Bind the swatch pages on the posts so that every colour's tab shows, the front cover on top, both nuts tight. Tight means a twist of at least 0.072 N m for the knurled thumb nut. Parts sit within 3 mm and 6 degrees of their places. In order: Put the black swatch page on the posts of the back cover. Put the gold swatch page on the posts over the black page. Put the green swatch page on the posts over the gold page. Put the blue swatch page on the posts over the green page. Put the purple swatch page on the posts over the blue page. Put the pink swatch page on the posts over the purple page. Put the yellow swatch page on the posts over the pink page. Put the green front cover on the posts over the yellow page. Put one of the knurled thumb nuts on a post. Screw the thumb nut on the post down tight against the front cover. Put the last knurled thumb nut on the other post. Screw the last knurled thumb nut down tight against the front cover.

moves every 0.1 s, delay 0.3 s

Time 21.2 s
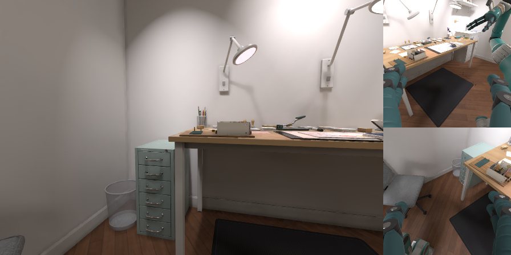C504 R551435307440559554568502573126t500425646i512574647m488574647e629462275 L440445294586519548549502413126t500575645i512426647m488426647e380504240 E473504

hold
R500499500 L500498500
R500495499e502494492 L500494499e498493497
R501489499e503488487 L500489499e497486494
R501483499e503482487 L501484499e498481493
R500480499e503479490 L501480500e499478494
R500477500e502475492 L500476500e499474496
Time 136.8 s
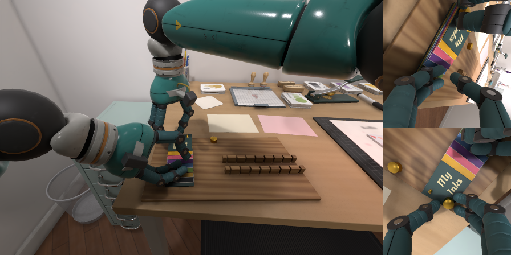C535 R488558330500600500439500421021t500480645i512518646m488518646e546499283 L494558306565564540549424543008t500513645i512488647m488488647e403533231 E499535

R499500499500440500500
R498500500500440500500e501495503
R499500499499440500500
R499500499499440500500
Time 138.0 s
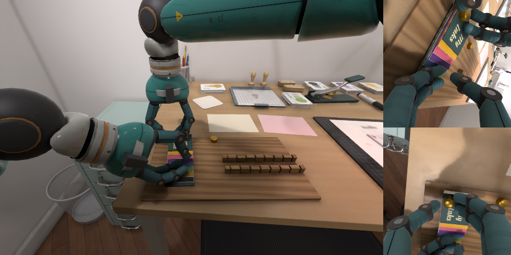C535 R487557329500600500590500544021t500480645i512518646m488518646e549490288 L494558307565564540549424543008t500513645i512488647m488488647e403533231 E499535

R501501500500440500500t500505500i500495500m500495500 Li500494501
R501500499499442500500t500505500i500495500m500495500
R501500500499476500500t500505500i500499500m500501500
R499500500500524501500t500501500i500498499m500499500e500505498
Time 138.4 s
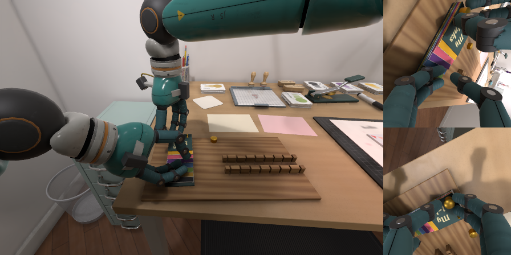C535 R487558329500600500521500598013t500485645i512515647m488515647e550487289 L494558307565564540549424543008t500513645i512488647m488488647e403533231 E499535

R498501500500552500500t500504498i500495498m500496498
R499501500500559500500t500508496i500493497m500491497
R499501501500560500500t500510495i500491497m500489496
R499500501500560500500
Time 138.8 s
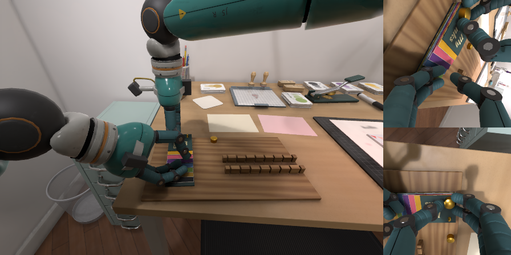C535 R487557329500600500513500599010t500487646i512514647m488515647e549488288 L494558307565564540549424543008t500513645i512488646m488488647e403533231 E499535

R499500501500560500500m500492497e498508497
R499500501500560500500 Li500494502
R500500502500560499500
R500500502500560499500
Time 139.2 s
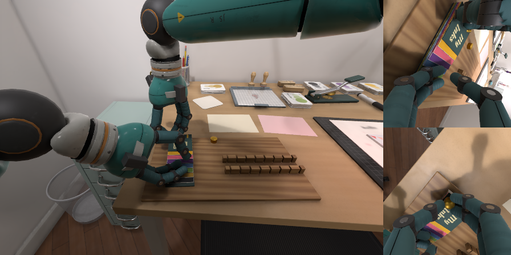C535 R487558329500600500579501562007t500488645i512513646m488512646e549489288 L494558306565564540549424543008t500513645i512488646m488488647e403533231 E499535

R500499501501560500500
R501499501501559500500 Li500494502
R501500501500559500500e498509496
R501500501500560500500
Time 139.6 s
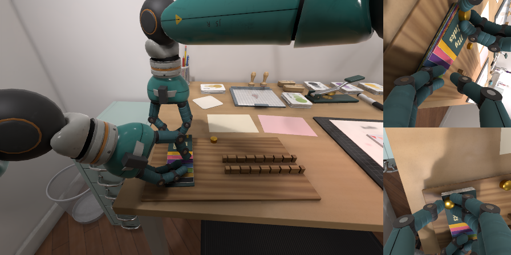C535 R487558330500600500594500466007t500488645i512512646m488512646e548493286 L494558306565564540549424543008t500513645i512488647m488488647e403533231 E499535

R501500500500561500500
R501499500500560500500
R501499500500560500500
R501500500500559500500
